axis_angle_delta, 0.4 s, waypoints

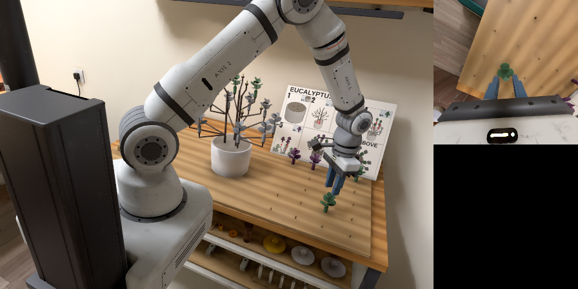R 430 -383 958, 0 1 -100, 82 57 0, 29. Base. Camera -368 -353 1466, 80 36 -48, 44 -90 5

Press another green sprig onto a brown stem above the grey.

position: 0.0 0.0 -3.1
base: 0.0 0.0 0.0
